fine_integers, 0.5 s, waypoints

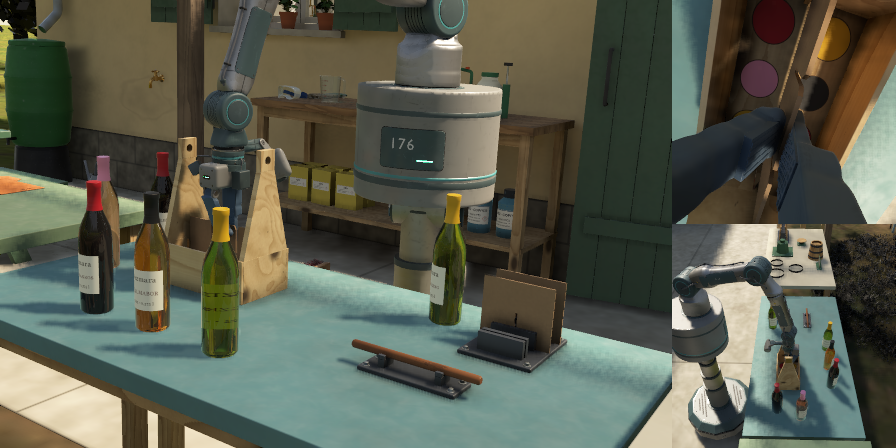R 484 -296 107, 0 1 -100, -95 31 1, 2. Base. Camera 1917 372 514, -93 -29 -23, -30 95 4
48427,-29623,10749,-18471,25337,169,162,0,0,0

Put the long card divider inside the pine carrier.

48375,-29671,9547,-18459,25320,132,1164,-3,20,1
